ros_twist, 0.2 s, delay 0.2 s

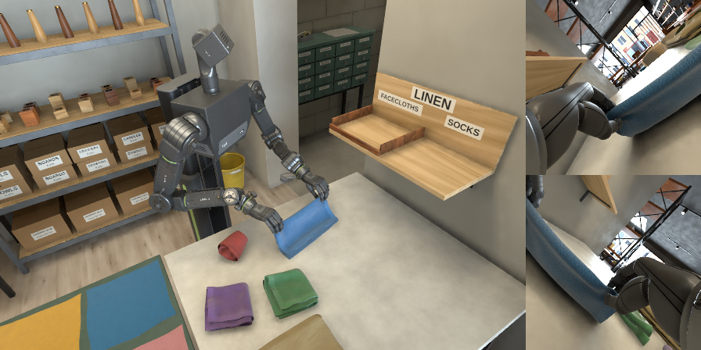R 402 -164 78, 57 -3 -82, 82 -4 57, 5, tips 13 34 102, 18 51 105, 3 52 105, -11 48 102, -23 49 91. L 476 51 77, 53 -20 -82, -77 29 -57, 5, tips 13 -34 102, 17 -52 105, 4 -52 104, -10 -48 103, -23 -50 92. Base. Camera 827 -860 907, -45 67 -58, 86 51 -8

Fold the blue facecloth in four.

right_twist: {linear: {x: -0.057, y: 0.021, z: -0.066}, angular: {x: 0.01, y: 0.04, z: 0.02}}
right_gripper: {position: 0.000}
right_thumb: {thumb_x: 0.000, thumb_y: 0.000, thumb_z: 0.000}
right_index: {index_x: 0.000, index_y: 0.000, index_z: 0.000}
right_middle: {middle_x: 0.000, middle_y: 0.000, middle_z: 0.000}
right_ring: {ring_x: 0.000, ring_y: 0.000, ring_z: 0.000}
right_little: {little_x: 0.000, little_y: 0.000, little_z: 0.000}
left_twist: {linear: {x: -0.058, y: 0.021, z: -0.068}, angular: {x: 0.01, y: 0.08, z: 0.00}}
left_gripper: {position: 0.000}
left_thumb: {thumb_x: 0.000, thumb_y: 0.000, thumb_z: 0.000}
left_index: {index_x: 0.000, index_y: 0.000, index_z: 0.000}
left_middle: {middle_x: 0.000, middle_y: 0.000, middle_z: 0.000}
left_ring: {ring_x: 0.000, ring_y: 0.000, ring_z: 0.000}
left_little: {little_x: 0.000, little_y: 0.000, little_z: 0.000}
cmd_vel: {linear: {x: 0.000, y: 0.000}, angular: {z: 0.00}}
